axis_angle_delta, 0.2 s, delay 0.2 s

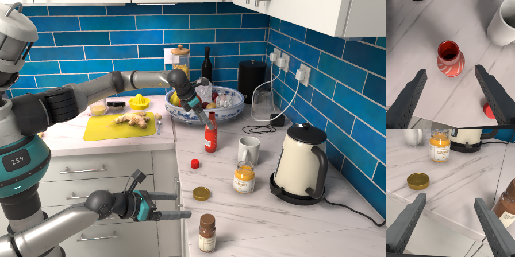R 441 250 985, 35 84 -41, 93 -38 1, 74. L 253 631 1045, 24 45 -86, 89 -46 0, 74. Camera 874 -238 1562, -55 70 -45, 79 62 0

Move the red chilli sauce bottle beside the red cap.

right position: 0.0 0.0 0.0
left position: 1.4 2.6 -5.0; rotation: 0.68 -0.71 -0.19 0.4
